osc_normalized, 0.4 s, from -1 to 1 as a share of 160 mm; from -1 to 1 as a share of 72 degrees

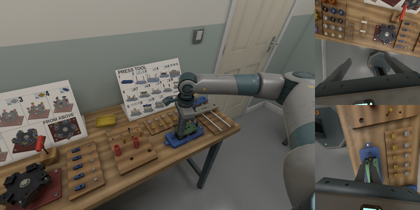R 532 -327 893, 0 1 -100, 97 -24 0, 15. L 391 401 1125, 0 0 -100, 41 -91 0, 128. Base. Camera 134 -34 1420, 73 -31 -61, -39 -92 0

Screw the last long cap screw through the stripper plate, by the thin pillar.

[0.046, 0.073, 0.385, -0.002, 0.001, 0.145, 0.77, 0.000, 0.000, 0.000, 0.000, 0.000, 0.000, -1.00, 0.000, 0.000, 0.000]
